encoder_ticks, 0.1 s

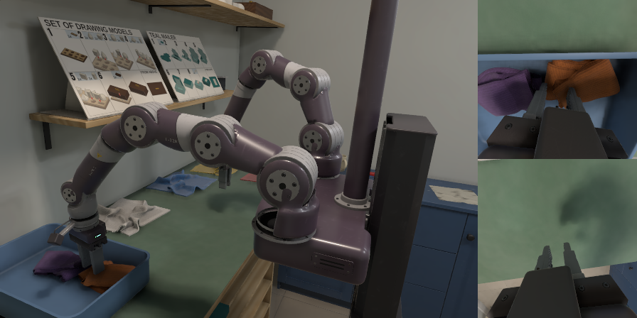R joints 17 20 41 91 0 27 -18, 417 -299 991, 1 0 -100, 0 -100 0, 26. L joints 5 70 2 68 5 42 -110, 566 215 903, -3 -6 -100, -98 21 2, 41. Torso joints 819. Base. Camera -78 799 1463, 36 -89 -29, -92 -39 5
2246,2279,2511,3084,2053,2358,1845,26,2099,2843,2075,2819,2108,2528,791,41,819,0,0,2048

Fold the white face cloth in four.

2245,2279,2510,3083,2053,2358,1845,26,2101,2799,2098,2869,2138,2430,765,41,819,0,0,2048
